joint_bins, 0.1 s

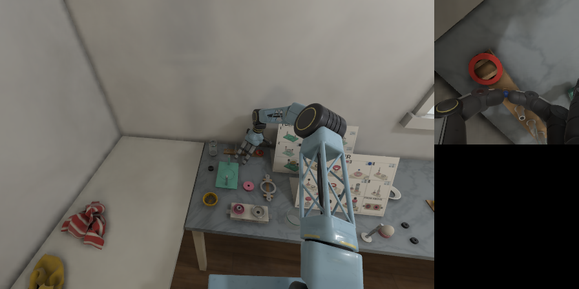R joints 15 70 29 62 -28 54 -125, 920 16 843, 0 9 -100, -75 66 6, 4, tips 0 -16 158, 30 120 161, 0 12 161, -30 123 159. Torso joints 579. Base. Camera 23 206 1736, 73 2 -68, 3 -100 0

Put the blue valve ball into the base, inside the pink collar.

128 128 128 128 128 128 128 1 128 129 128 128 126 130 128 128 128 128 126 130 128 128 128 128
